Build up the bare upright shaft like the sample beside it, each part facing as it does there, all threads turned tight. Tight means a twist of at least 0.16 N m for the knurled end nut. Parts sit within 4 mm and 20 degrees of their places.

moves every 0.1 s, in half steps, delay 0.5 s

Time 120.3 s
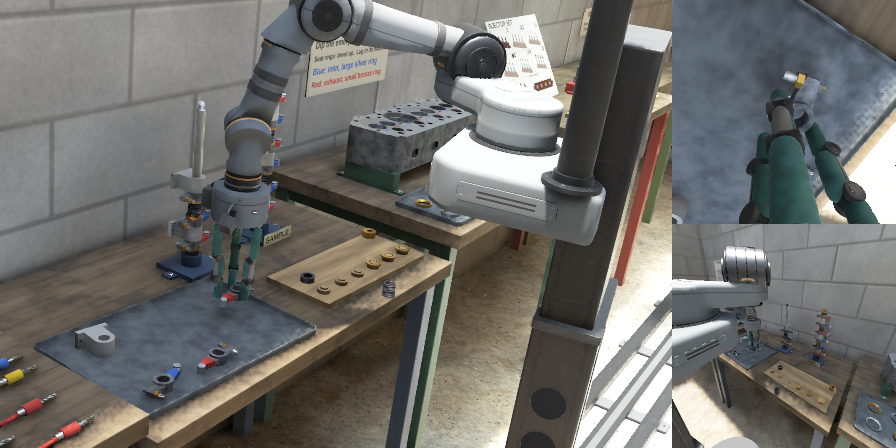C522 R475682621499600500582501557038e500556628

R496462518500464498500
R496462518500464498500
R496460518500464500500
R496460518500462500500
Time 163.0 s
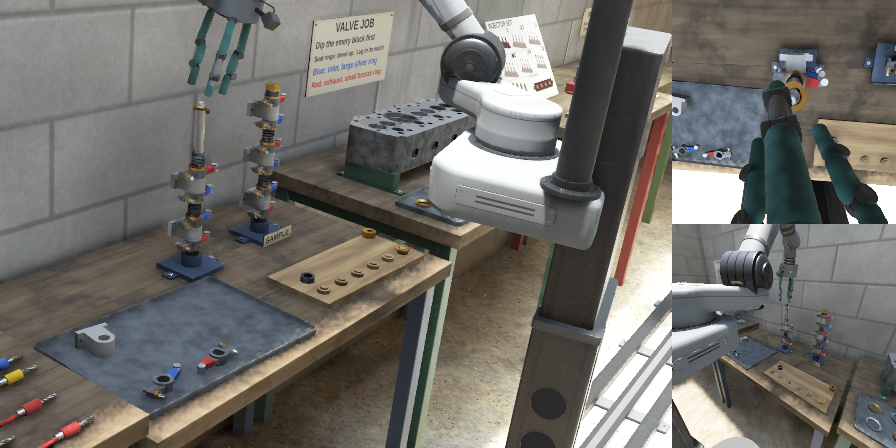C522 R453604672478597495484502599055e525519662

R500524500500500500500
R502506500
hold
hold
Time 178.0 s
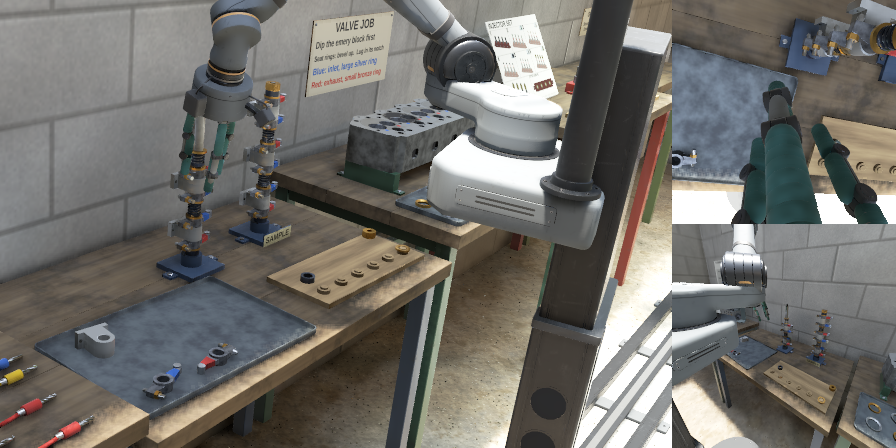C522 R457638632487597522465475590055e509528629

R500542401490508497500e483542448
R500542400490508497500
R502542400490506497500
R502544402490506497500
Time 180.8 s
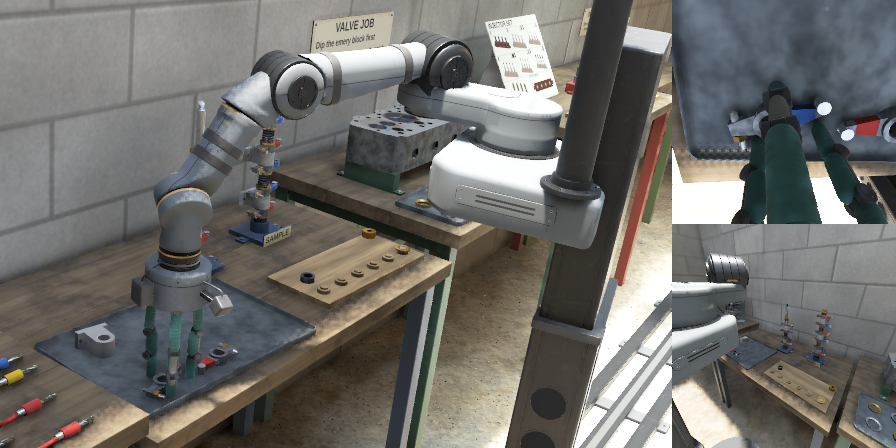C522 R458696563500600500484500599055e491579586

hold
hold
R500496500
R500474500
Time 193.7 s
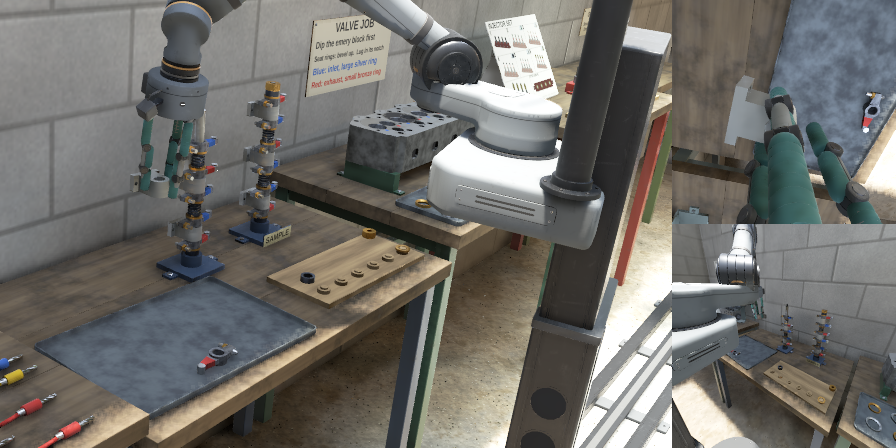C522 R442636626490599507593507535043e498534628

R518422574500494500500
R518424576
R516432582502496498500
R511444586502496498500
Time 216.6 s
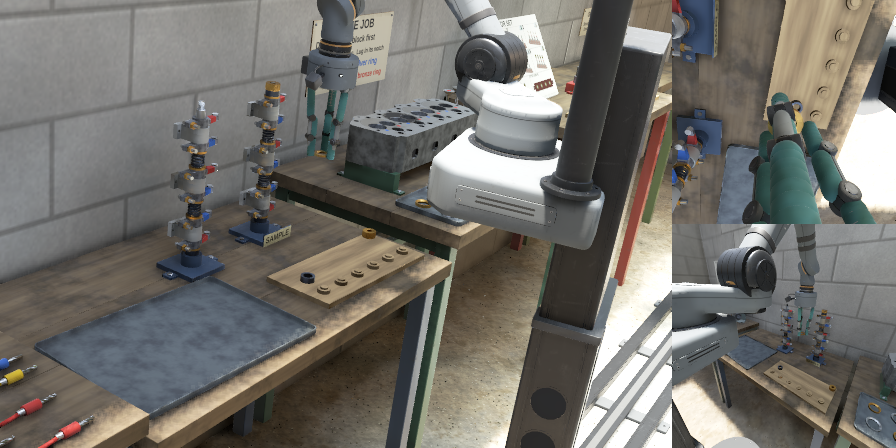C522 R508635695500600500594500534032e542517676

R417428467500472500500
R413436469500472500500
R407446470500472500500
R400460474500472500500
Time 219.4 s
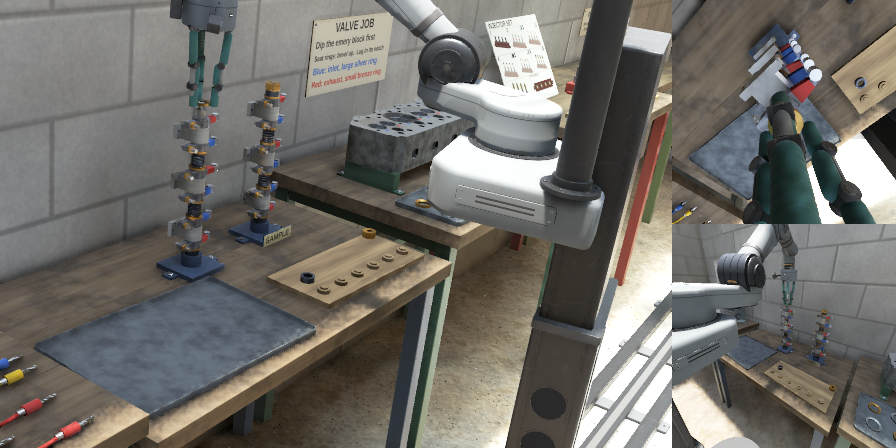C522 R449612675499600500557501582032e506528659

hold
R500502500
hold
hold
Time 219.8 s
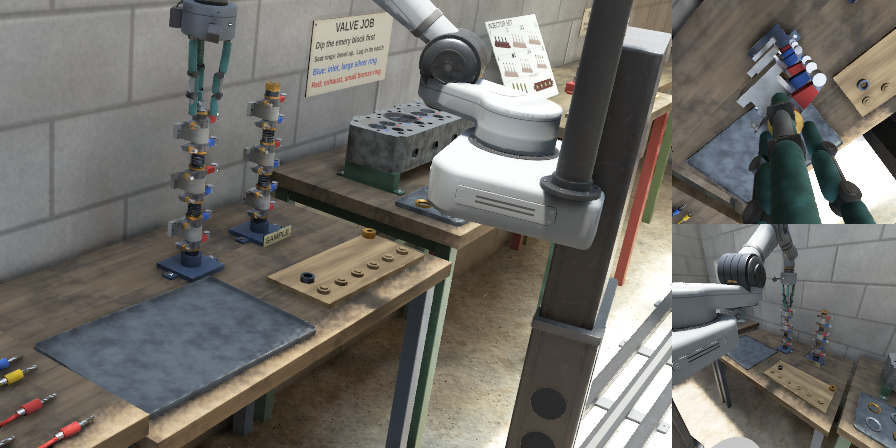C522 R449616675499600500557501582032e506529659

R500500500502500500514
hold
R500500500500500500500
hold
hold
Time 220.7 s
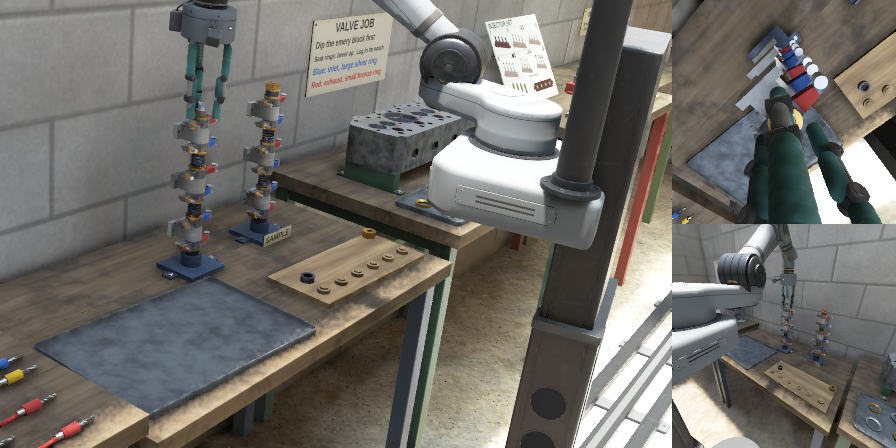C522 R449617675499600500557500582046e506530659

R500446500500500498506
R502432498
R506436499500502498500
R518470498498506498500
R528512497498508498500
R545544495500510500500
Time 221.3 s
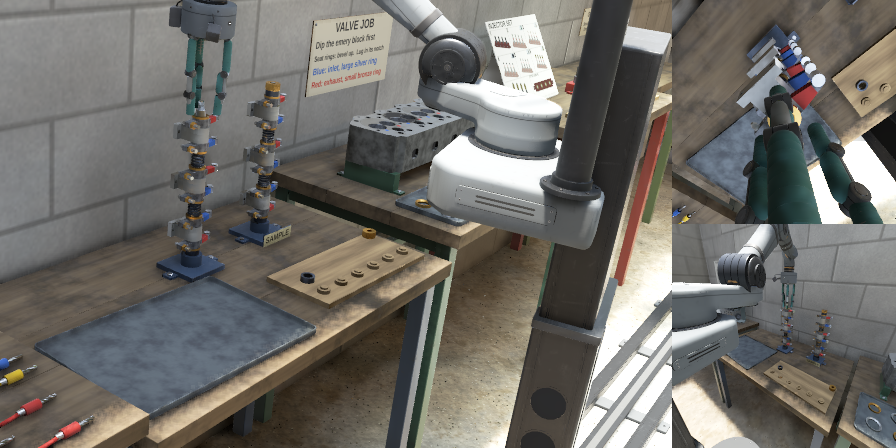C522 R449613675499600500557500582046e506529659

R557562492500514500500e545480509
R565572491500518500500e543486510
R567578491500518500500e537492510
R568580489498516500500
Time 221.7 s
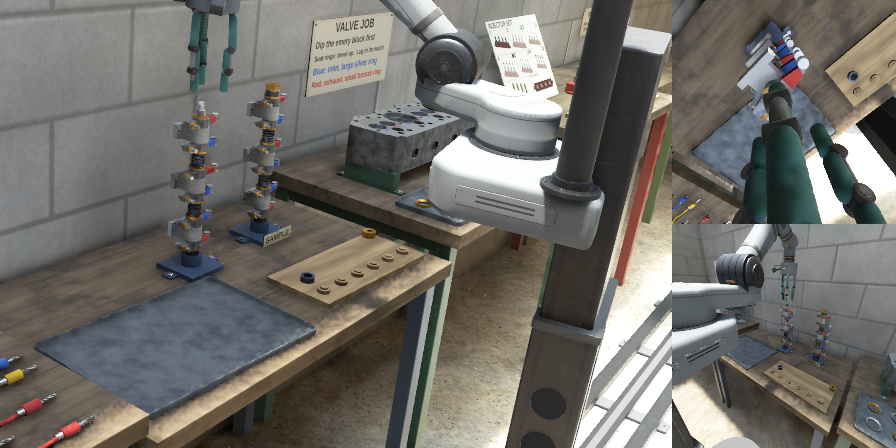C522 R453605674500600500560500580052e509525658

R569580489498516500500
R569580491500518500500
R569580491500518500500
R568580489498516500500
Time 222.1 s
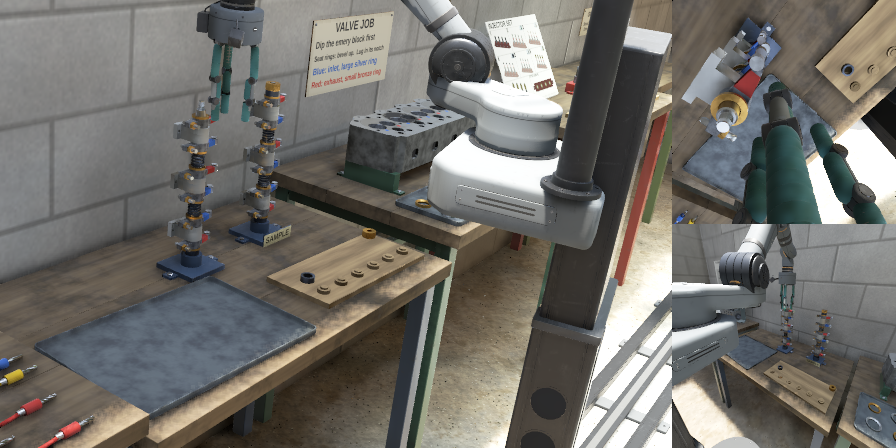C522 R465618673500600501568500574052e516522659

R567578491498514500500
R569578491500514500500
R567580491500516500500
R563582490500514500500
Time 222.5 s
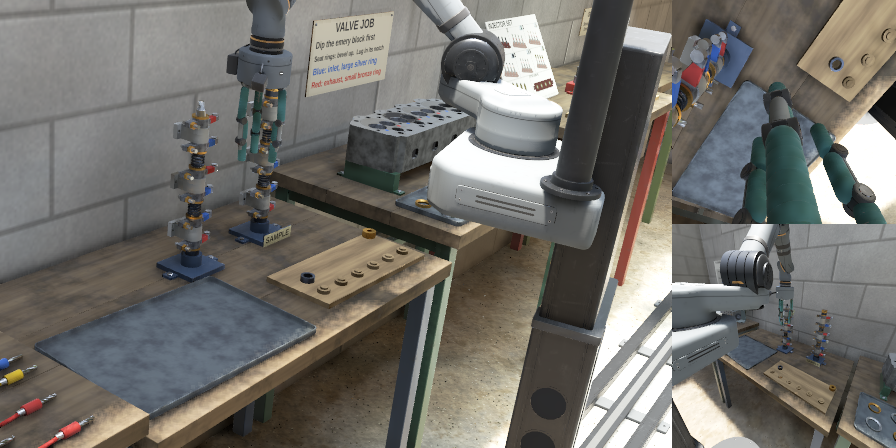C522 R480636671500600501577500564052e522521661

R555586492500514500500
R539592494500512500500
R520594498500510502500
R508580499500508502500
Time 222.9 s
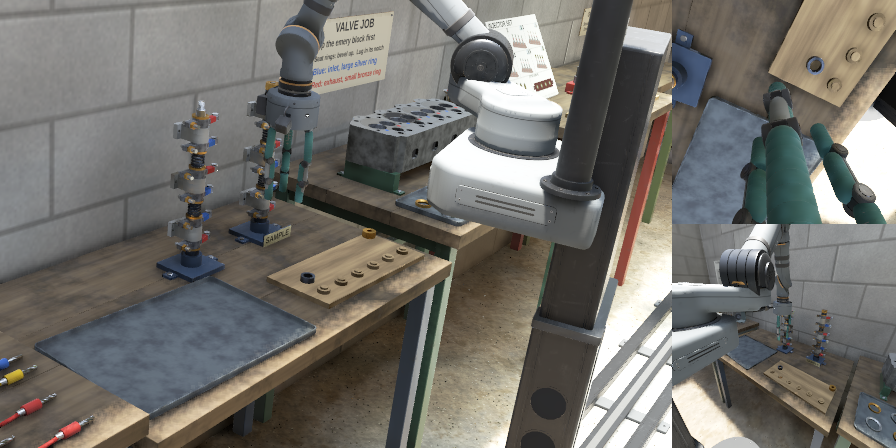C522 R497656668500600500585500553052e521528663

R502560498500506500500
R500530498
R500508500
hold
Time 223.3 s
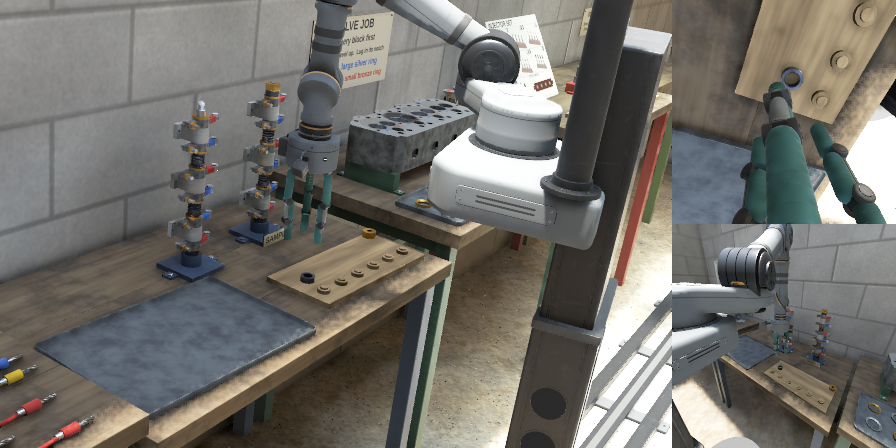C522 R506674667500600500589500546052e516539665

hold
R504522504
R505544509
R505550507
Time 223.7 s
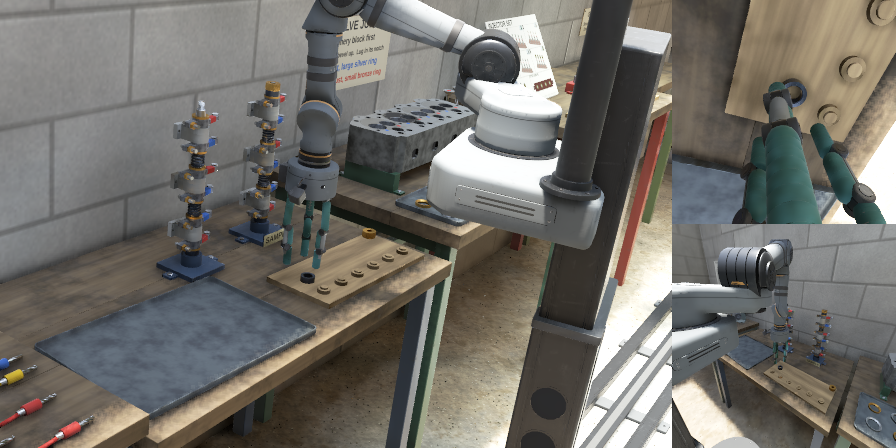C522 R506684667500600500590500543052e511551666

R502540502
R500522500
hold
hold
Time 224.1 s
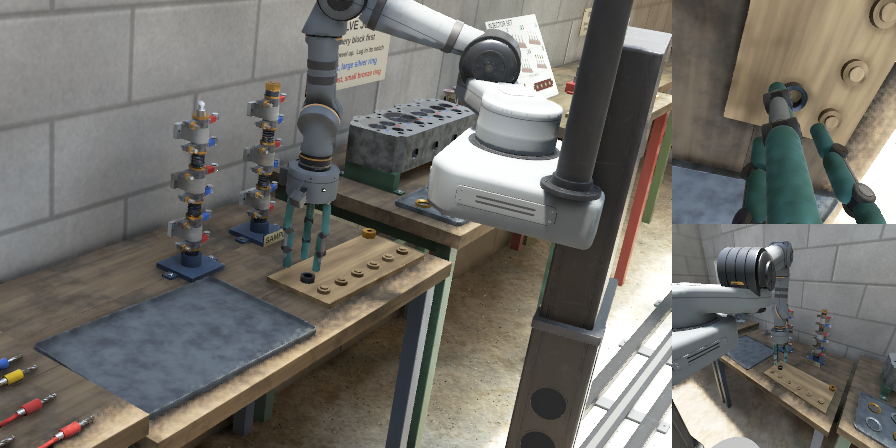C522 R507688667500600500590500543052e511553666

R500500500500500500481
hold
hold
hold
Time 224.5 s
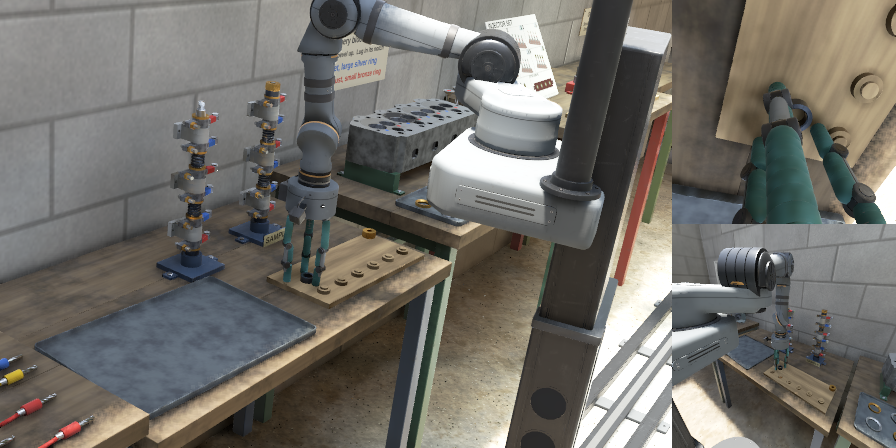C522 R507695668500600500590500543052e509562668

hold
hold
R500496500
R498472500
R496444500500498500500
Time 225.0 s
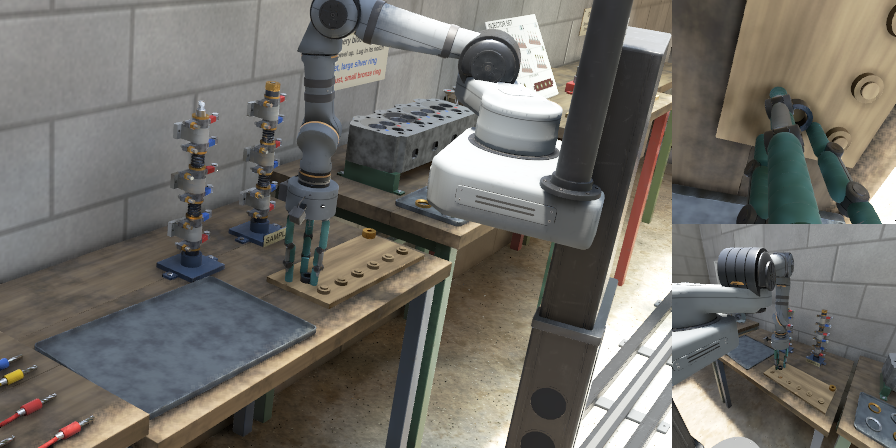C522 R507695668500600500590500543039e509562668

R486424499500490500500
R472412499500480500500
R462404500500474500500
R456402499500472498500e512412485
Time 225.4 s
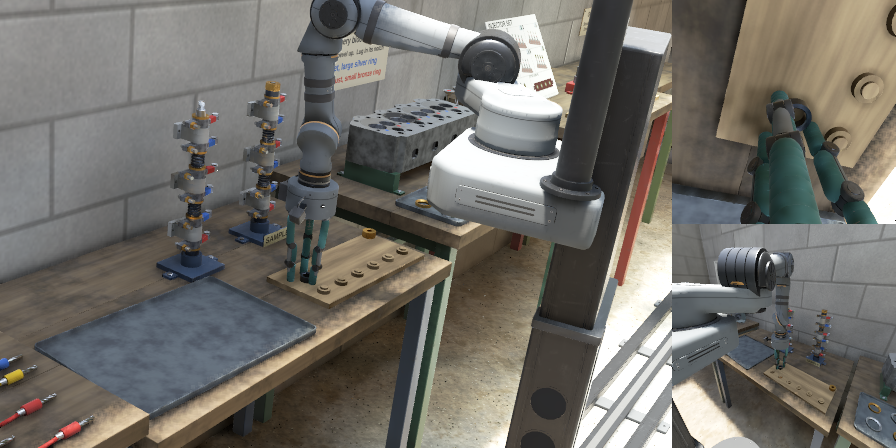C522 R507694668500600500590500543036e509561668

R454400499500470498500e516418484
R454400499500468498500
R454398499500468500500
R456400499500470500500
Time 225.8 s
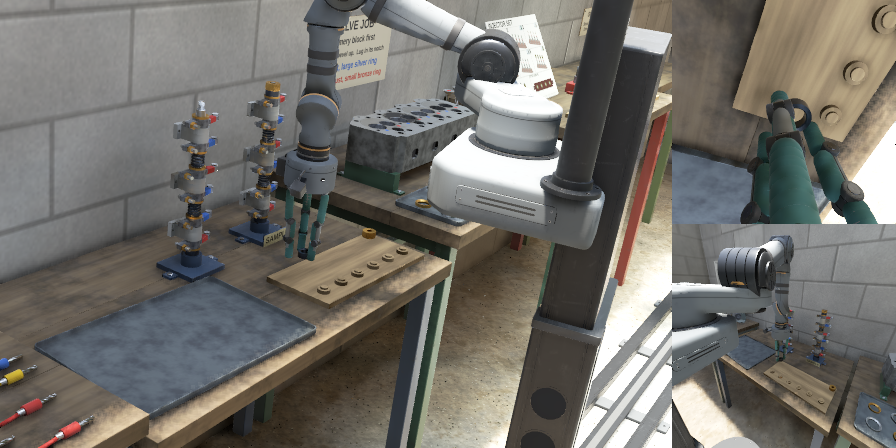C522 R503676668499600500586500552036e514542666

R454400501500470500500
R454400501500470498500
R454398501500470498500
R454398501500468500500
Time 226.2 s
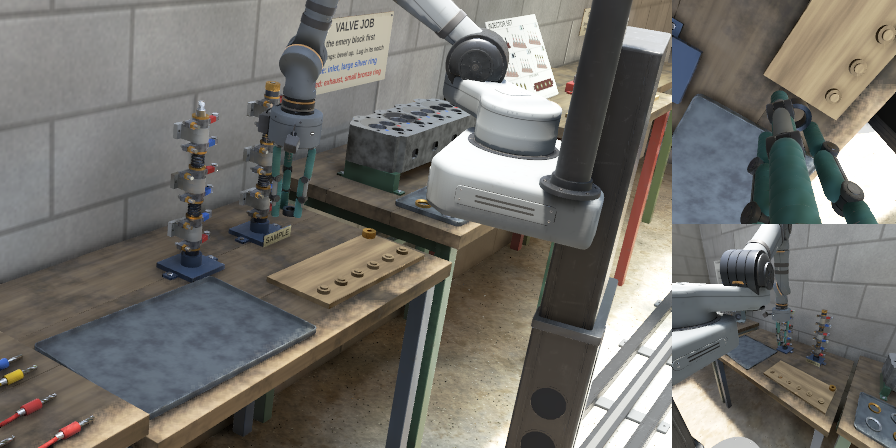C522 R494657668500600500574500567036e517529663

R454398501500468500500
R454400501502470498500
R445406504502470498500
R435416507500468500500
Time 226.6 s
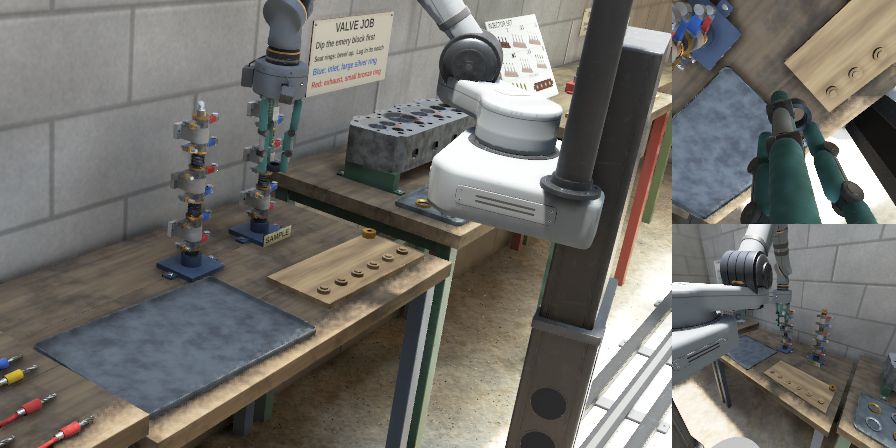C522 R484635668500600500557500582036e524518659

R418438512500470500500
R406460516500472500500
R414478515502478500500
R434490511502484500500
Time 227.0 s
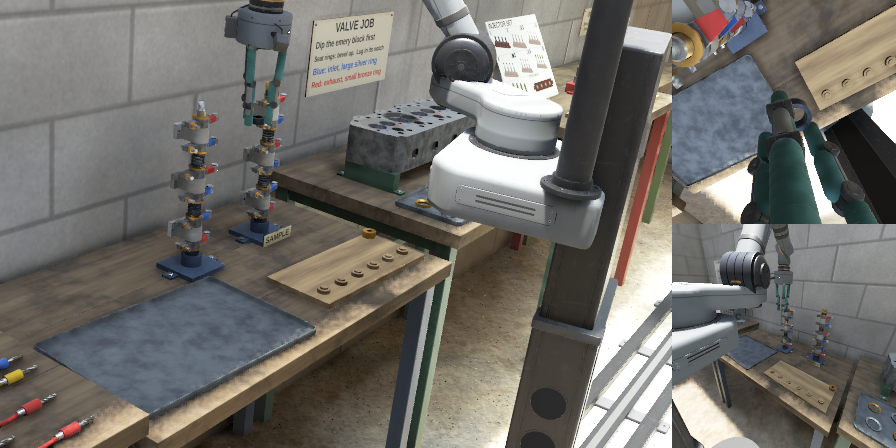C522 R473610668500600500534500594036e525513655

R465496506
hold
R498500502
hold
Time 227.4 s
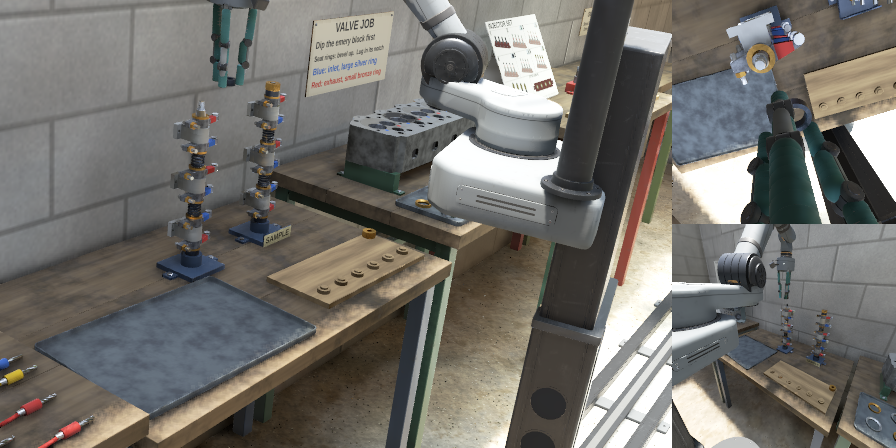C522 R458598670500600499515501599036e515519655

hold
hold
hold
R502520500
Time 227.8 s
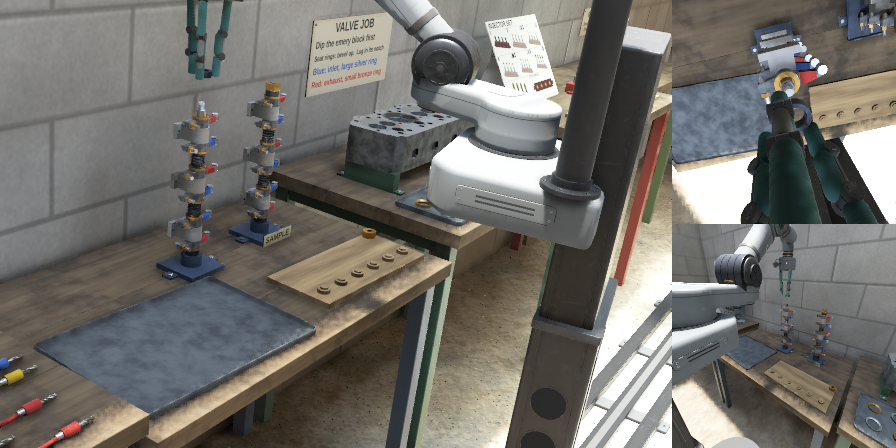C522 R449597672500600500508500600036e506525655

R502542500
R500550500
R500548500
R500544500
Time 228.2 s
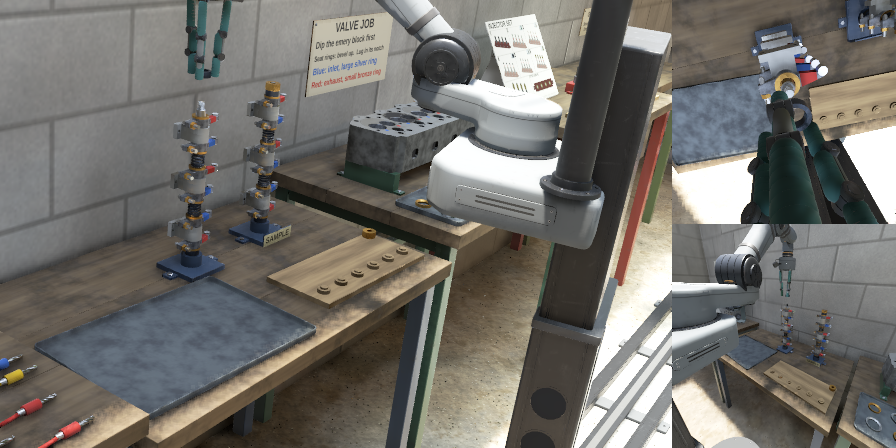C522 R449597672500600500508500600036e506525655

R500536500
R500526500
R500518500
R502516502
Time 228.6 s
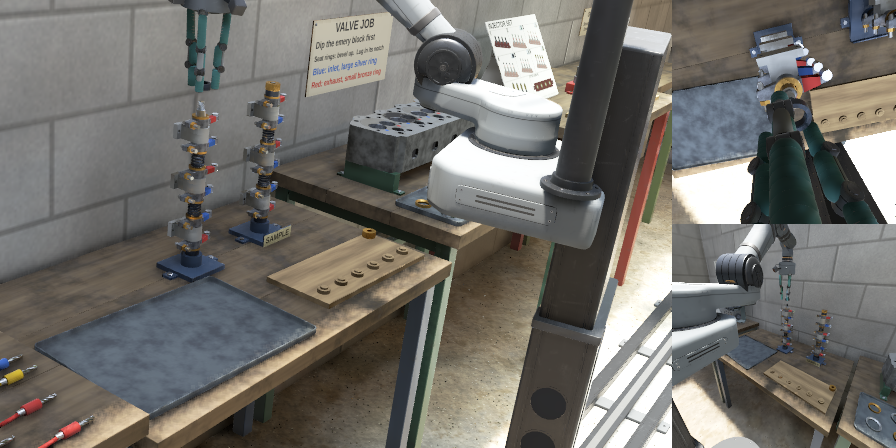C522 R449604672500600500508500600036e506526656

R502516500
hold
hold
hold
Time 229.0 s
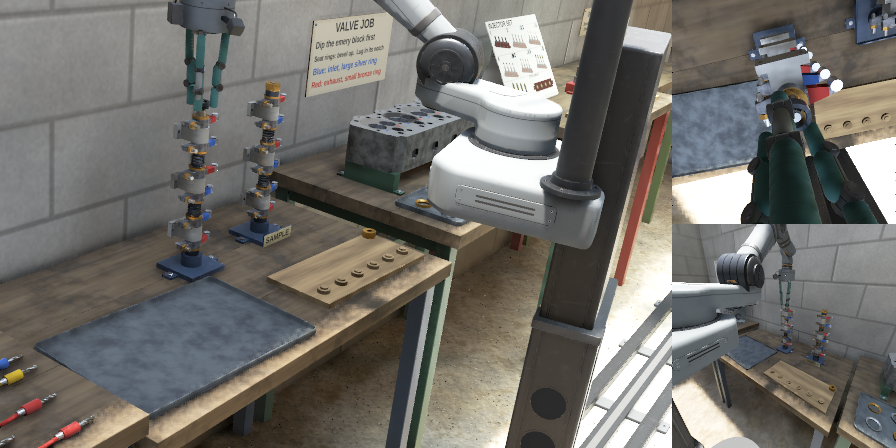C522 R449613672500600500508500600036e505528657

R500500500500500500514
hold
hold
hold
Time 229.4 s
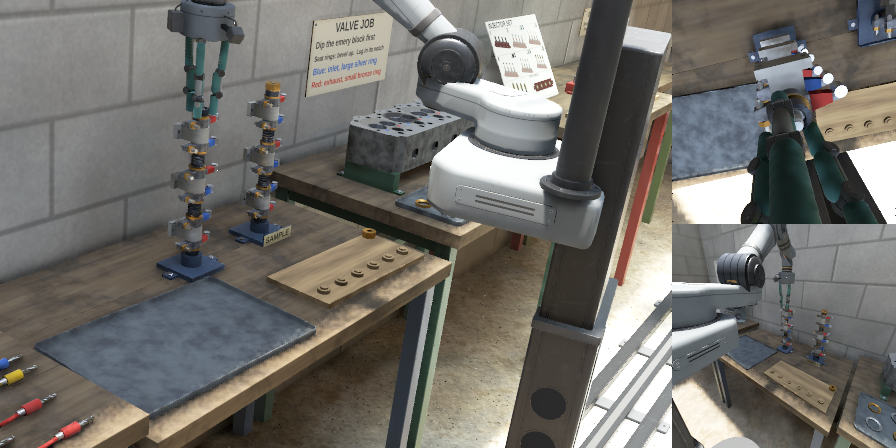C522 R449615672500600500508500600036e505528657

hold
hold
hold
hold
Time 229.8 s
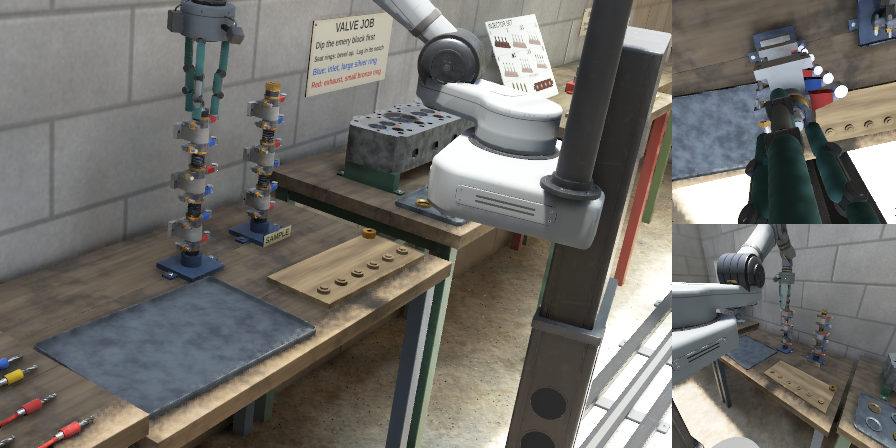C522 R449615672500600500508500600048e505528657

R500472500
R502444500500500500496
R508436503
R517448510
R534484524
R550522537
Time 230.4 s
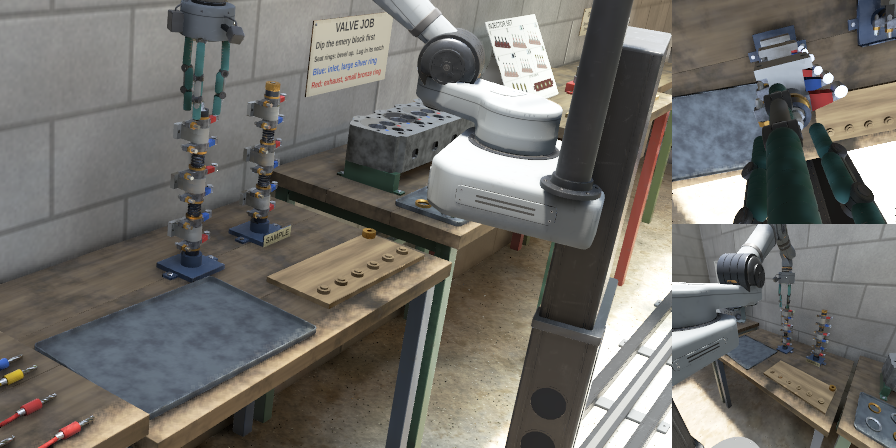C522 R449615672500600500508500600050e505528657

R564542545e549488535
R571548550
R577552552
R577554552
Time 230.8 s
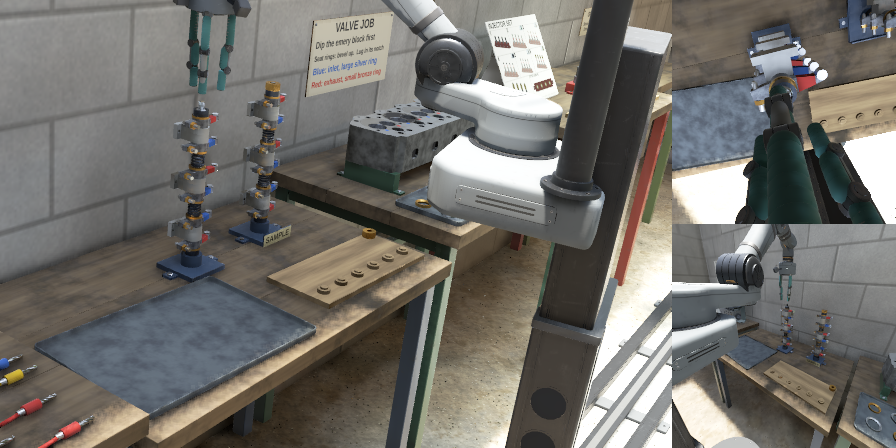C522 R453603674499600500508500600046e510523657

R577554552
R577552552
R579552554
R579554552
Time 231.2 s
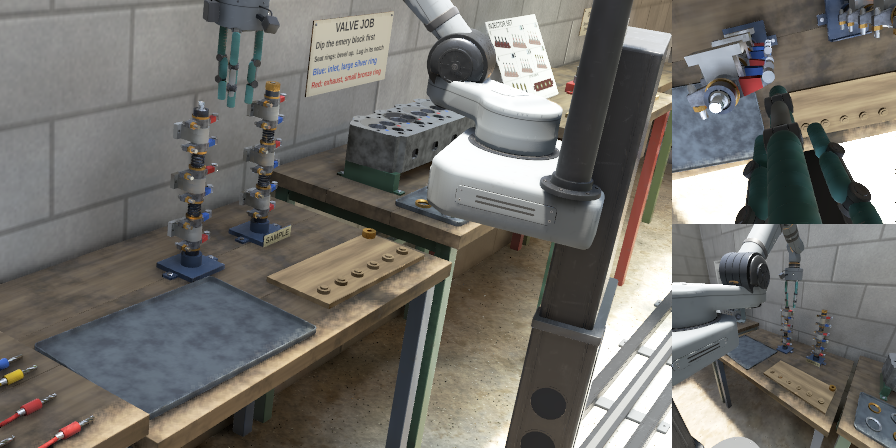C522 R468614685500600500508500600046e521520665

R579554552
R577552554
R577552554
R579554554
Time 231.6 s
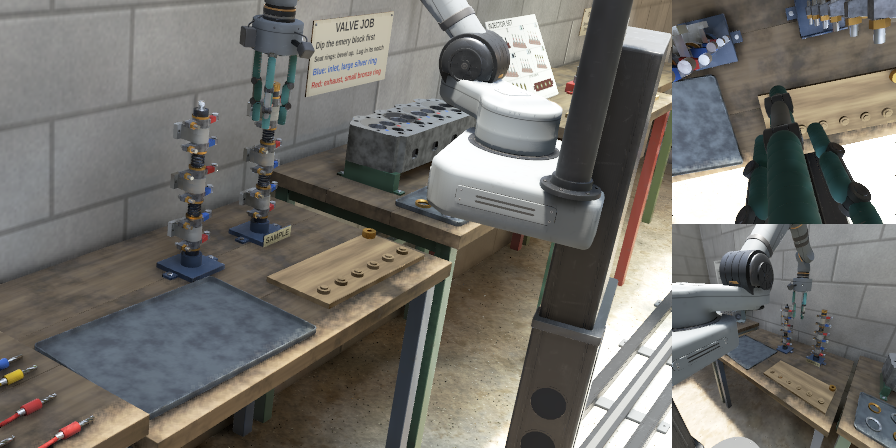C522 R485625696499600500508500600046e530520673

R579554554
R579552554
R577552552
R577554552
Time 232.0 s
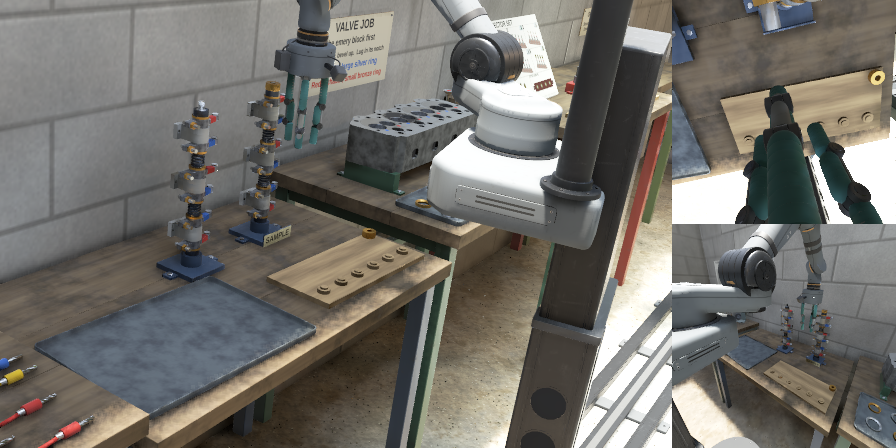C522 R500636707500600500508501600046e536522680

R579554552502500498500
R579554554
R573558552
R567566547
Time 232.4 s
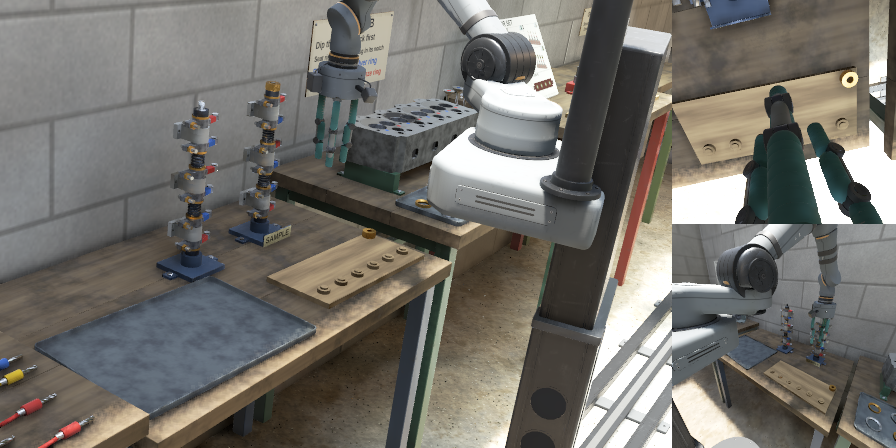C522 R517648718499600499508501600046e543527691

R549580535
R530590521
R515582510
R506560505
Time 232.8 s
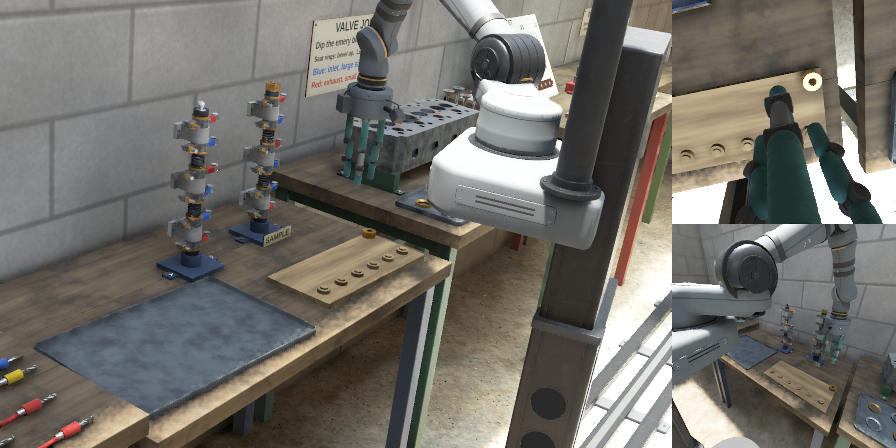C522 R536662731500600500508500600046e554538706

R500530502
R500508500
hold
hold
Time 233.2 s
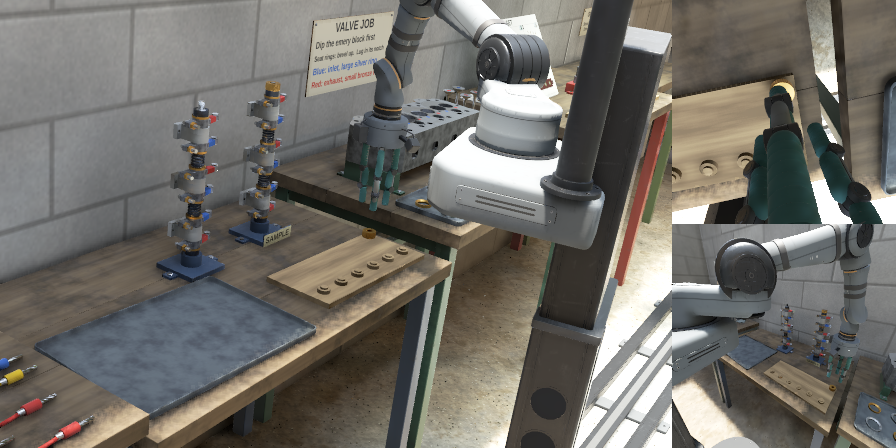C522 R544678736500600499508501600046e557549713

R496524502
R494546501500502500500
R494550501e498548502
R496542502
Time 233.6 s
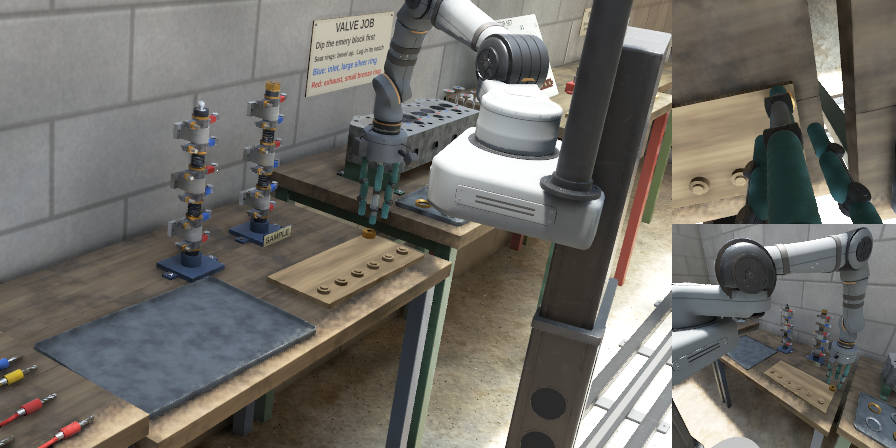C522 R544684737500600500508500600046e556556715

R502524500
hold
hold
hold
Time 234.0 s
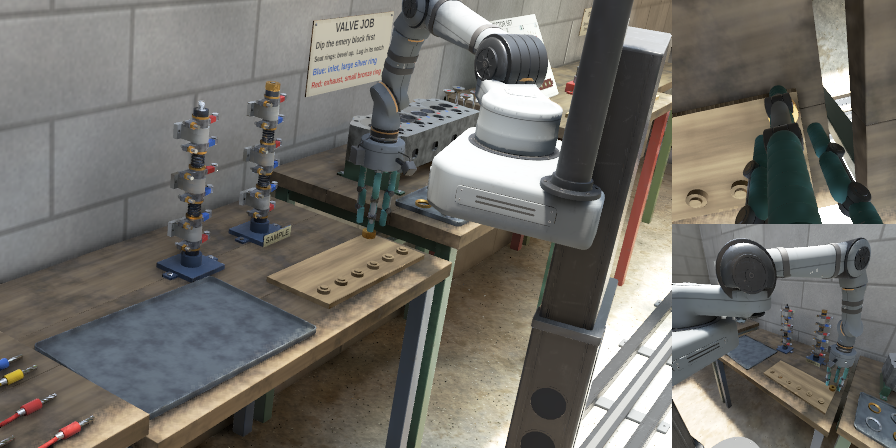C522 R544690737500600500509500600046e555561716

R500500500500500500475
hold
hold
hold
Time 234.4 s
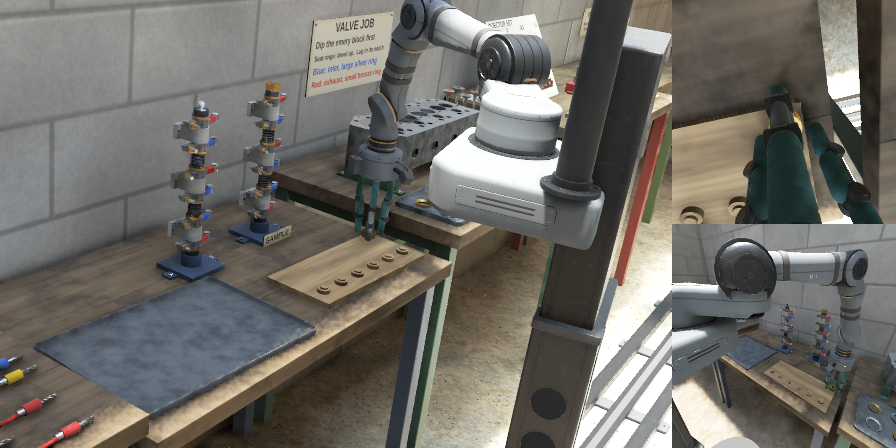C522 R544695737500600500509500600046e555567716

hold
hold
hold
hold
R498484498
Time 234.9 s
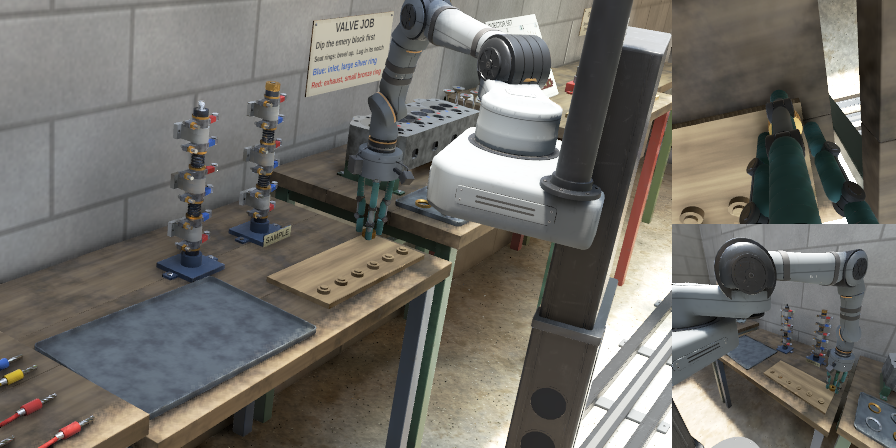C522 R544695737500600500509500600031e555567716

R498458498500498500500
R487438491500492500500
R468432477500482500500
R449430465498472500500
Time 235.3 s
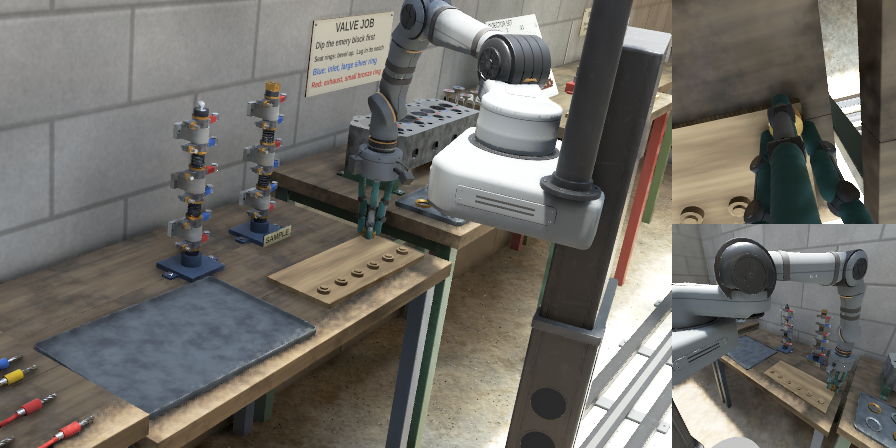C522 R544695737500600500509500600029e555567716

R438430457498466498500
R434432455500464498500
R434432453500462500500
R434430453498462500500
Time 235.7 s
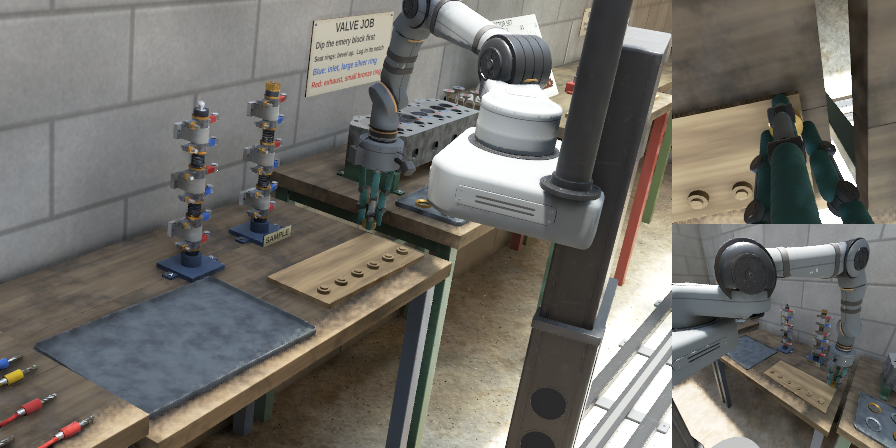C522 R542687736500600500506500600029e555559715

R433428453498462500500
R433430453498462500500
R433430453498464500500
R433430453500464500500
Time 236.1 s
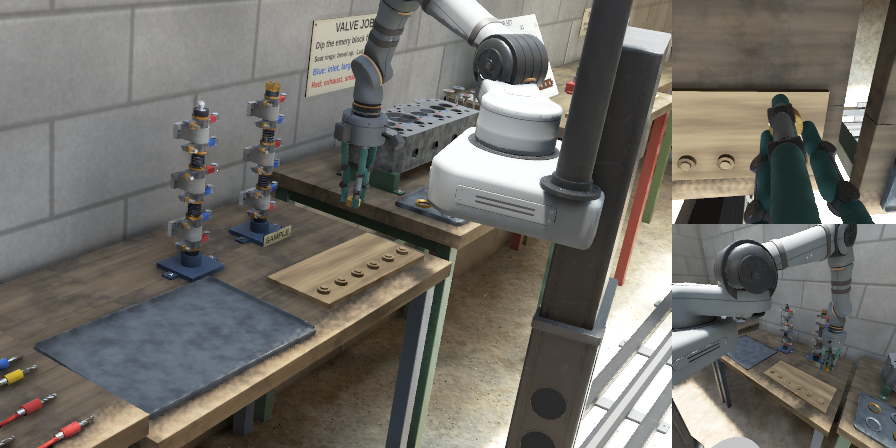C522 R530672728500600501482499598029e547545706

R433428453500462500500
R433428453500462500500
R434430455500462500500
R434430455500464500500
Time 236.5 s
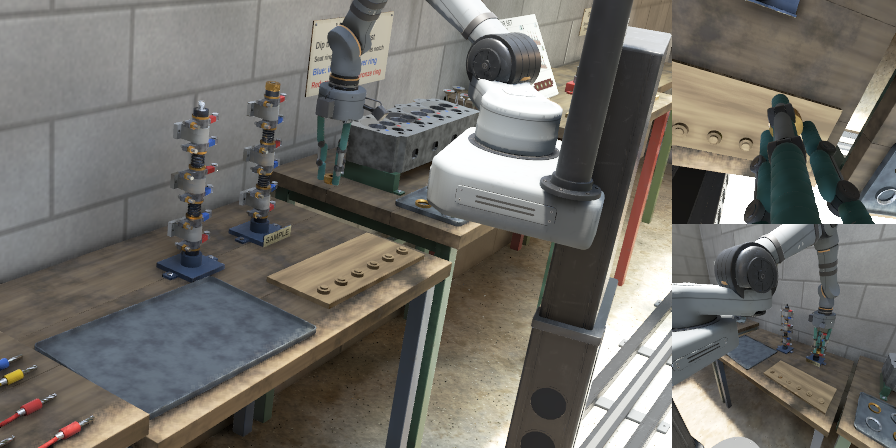C522 R515656717500600500454500589029e540533694

R432430455498464500500
R433430453498462500500
R433430453500462500500
R432430455502464500500
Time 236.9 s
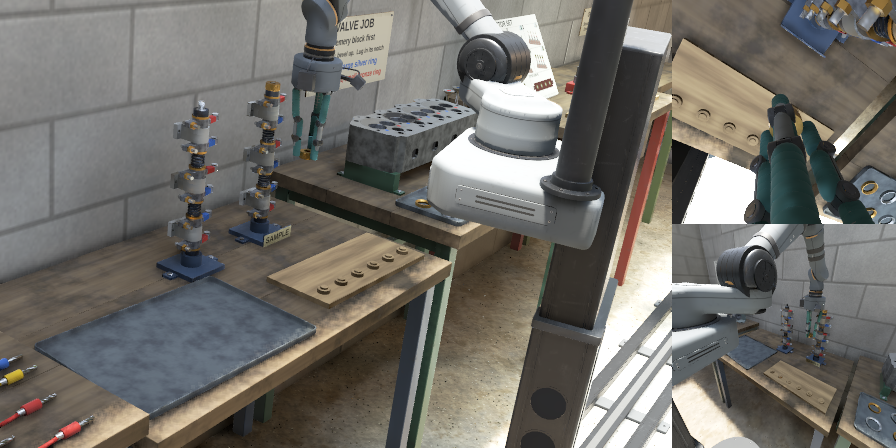C522 R499638706500600500428500570029e535523680

R433430453500464500500
R433430453500462500500
R432430455500462500500
R428436454500464500500
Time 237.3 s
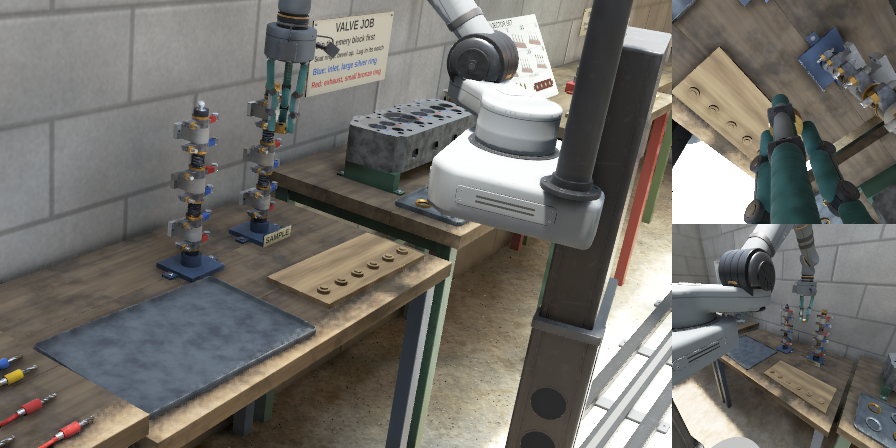C522 R484622696500600500412500547029e530519672

R420446456500464500500
R422462462500470500500
R432480473502478500500
R457492486502486500500
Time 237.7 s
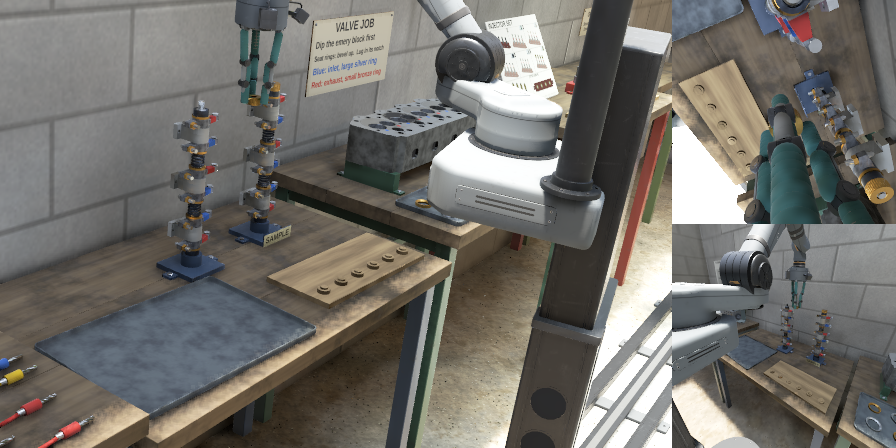C522 R471609687500600500403500523029e524519666

R482498496
hold
R502500502
hold
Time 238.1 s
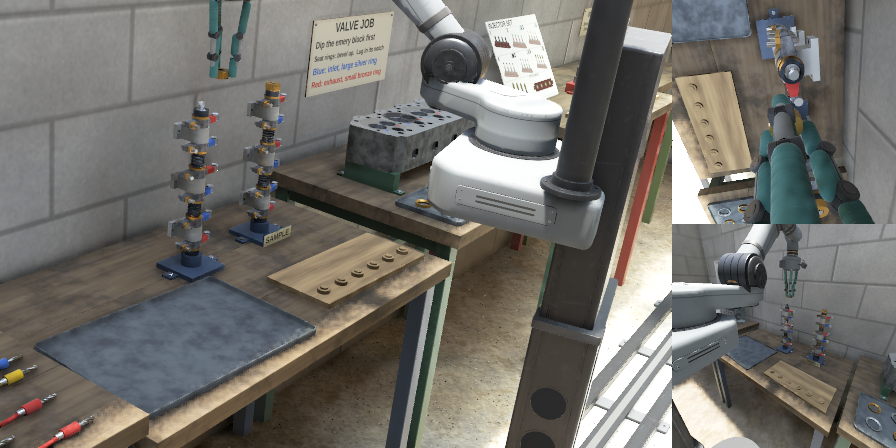C522 R455596677500600499400500497029e511524659

R500510500
R500528500
R500542500500500502500
R502548500
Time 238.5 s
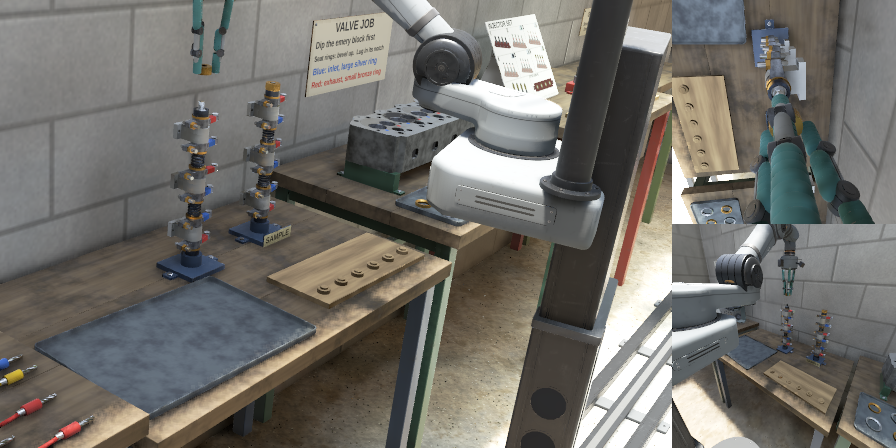C522 R449595675500600500400500491029e505527657

R502542500
R500532500
R500522500
R500514500
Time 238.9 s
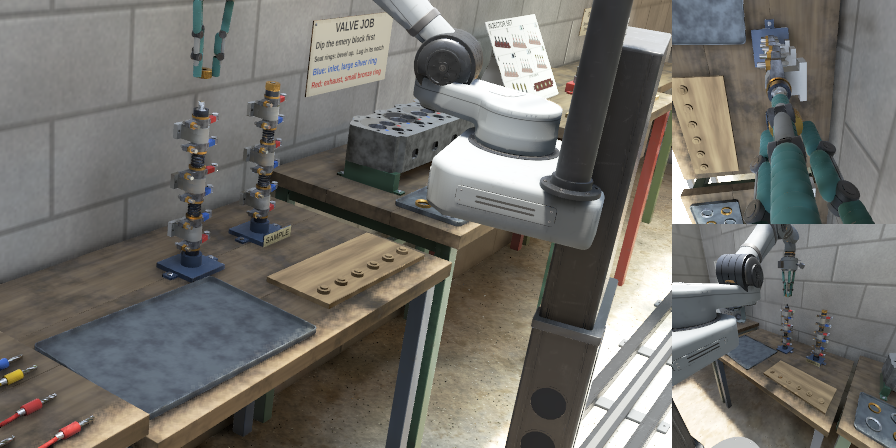C522 R449599675500600500400500491029e506528658

R500510500
R500510500
R500508500
hold
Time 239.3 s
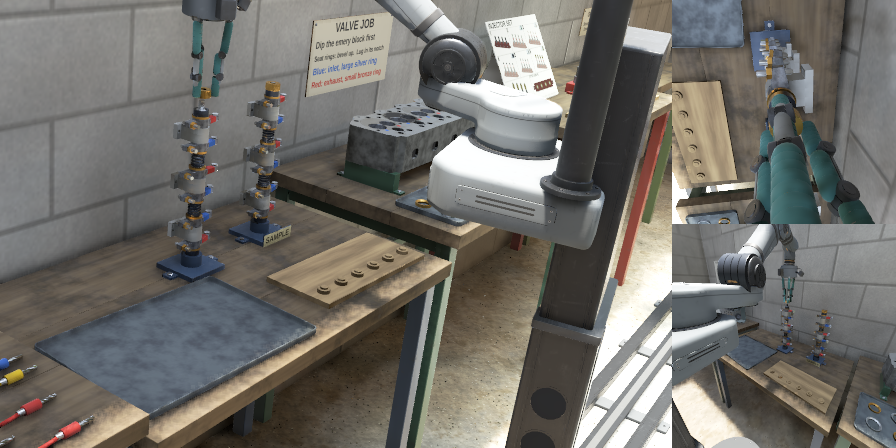C522 R450607675499600500400499491029e506529659

hold
hold
hold
R502500502500544500500e504506504
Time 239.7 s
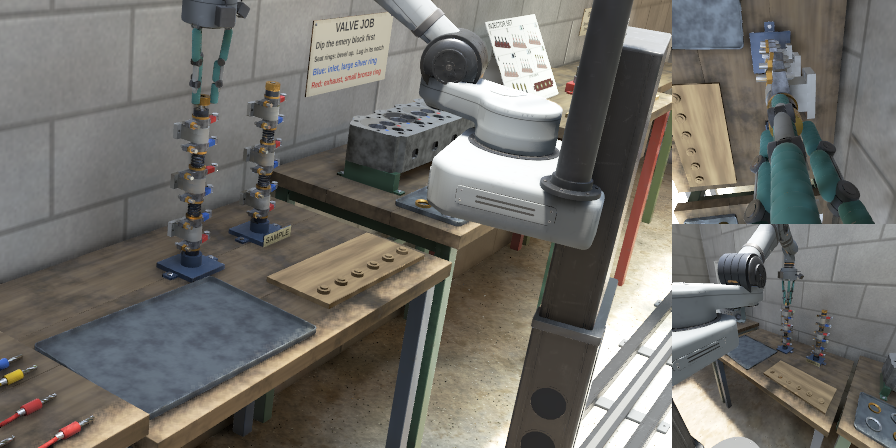C522 R449610675499600500400499491029e506529659

R502500502500586500500
R502500502498602500500
R502500502498604500500
R502500502498604502500
R502500502498602502500
